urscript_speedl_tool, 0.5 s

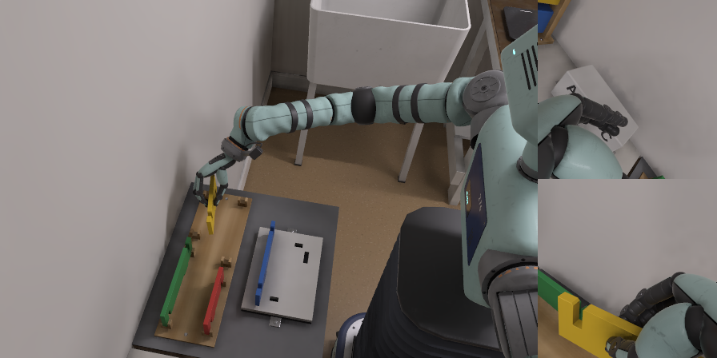R -91 911 690, 4 81 -59, -100 -2 -10, 4, tips 15 34 102, 18 51 103, 4 50 102. L 25 768 228, -48 15 86, 75 -43 49, 81, tips 13 10 103, 18 -89 104, 3 -89 105. Base. Camera 1032, 3 77 64, 100 -4 0

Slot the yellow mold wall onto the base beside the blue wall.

speedl(in_tool([0.126, -0.096, 0.084, 0.59, 0.05, -0.86]), a=5) # right
rq_move(255) # right
set_thumb([0.000, 0.000, 0.000]) # right
set_index([0.000, 0.000, 0.000]) # right
set_middle([0.000, 0.000, 0.000]) # right
speedl(in_tool([0.000, 0.000, 0.000, 0.00, 0.00, 0.00]), a=5) # left
rq_move(0) # left
set_thumb([0.000, 0.000, 0.000]) # left
set_index([0.000, 0.000, 0.000]) # left
set_middle([0.000, 0.000, 0.000]) # left
set_base([0.000, 0.000, 0.000])
